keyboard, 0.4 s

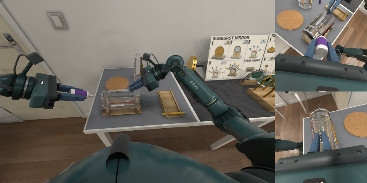R -27 312 336, -81 58 -4, -7 -2 100, 9. L -213 263 245, 64 65 40, 53 0 -85, 31. Base. Head -8 45. Camera 464, 0 71 71, 100 0 0

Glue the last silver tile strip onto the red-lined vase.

R> d2 f18 w1 x2 L> x5
